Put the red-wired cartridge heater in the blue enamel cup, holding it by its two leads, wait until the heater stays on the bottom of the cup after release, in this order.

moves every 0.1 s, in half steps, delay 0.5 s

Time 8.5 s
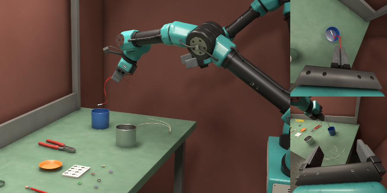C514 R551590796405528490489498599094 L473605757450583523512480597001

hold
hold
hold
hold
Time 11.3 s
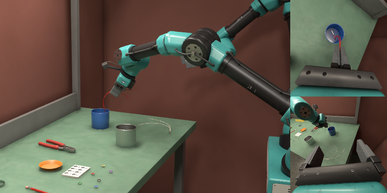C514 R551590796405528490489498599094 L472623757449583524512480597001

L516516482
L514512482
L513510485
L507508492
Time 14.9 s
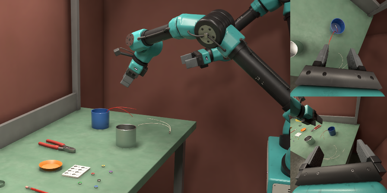C514 R551590796405528490489498599094 L485605749449583524512480597053

hold
hold
hold
hold
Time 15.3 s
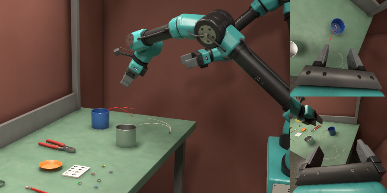C514 R551590796405528490489498599094 L485605749449583524512480597053

hold
hold
hold
hold
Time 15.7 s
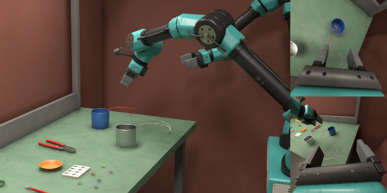C514 R551590796405528490489498599094 L485605749449583524512480597053

hold
hold
hold
hold
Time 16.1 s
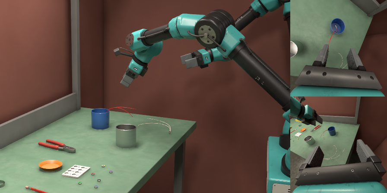C514 R551590796405528490489498599094 L485605749449583524512480597053

hold
hold
hold
hold
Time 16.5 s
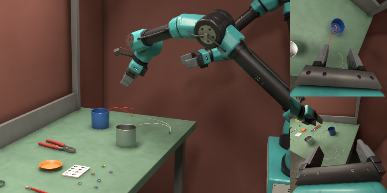C514 R551590796405528490489498599094 L485605749449583524512480597053

hold
hold
hold
hold
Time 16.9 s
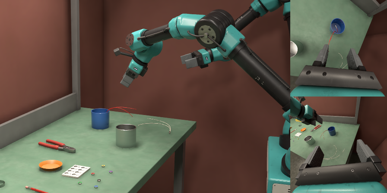C514 R551590796405528490489498599094 L485605749449583524512480597053

hold
hold
hold
hold
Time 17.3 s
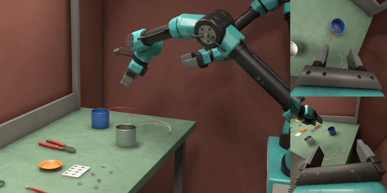C514 R551590796405528490489498599094 L485605749449583524512480597053

hold
hold
hold
hold
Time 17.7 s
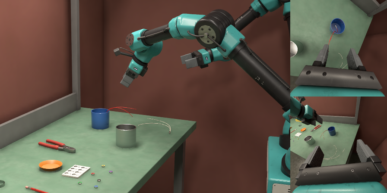C514 R551590796405528490489498599094 L485605749449583524512480597053

done
